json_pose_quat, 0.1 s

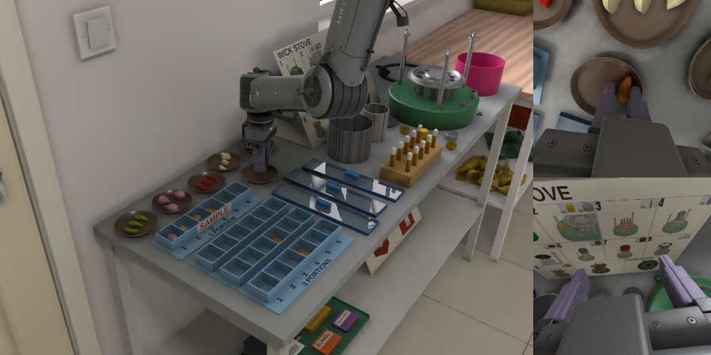R 349 -278 255, 48 -7 -87, 8 -99 12, 94. L 373 134 24, 0 0 -100, 27 -96 0, 19. Base. Camera -356 1075 739, 51 -67 -53, -80 -60 0
{"right": {"position": [0.349, -0.278, 0.255], "rotation": [0.051, 0.967, 0.053, 0.246], "gripper": 0.094}, "left": {"position": [0.373, 0.134, 0.024], "rotation": [0.001, 0.991, 0.135, -0.002], "gripper": 0.019}, "base": [0.000, 0.000, 0.000]}

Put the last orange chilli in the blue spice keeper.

{"right": {"position": [0.349, -0.277, 0.256]}, "left": {"position": [0.373, 0.137, 0.024]}}
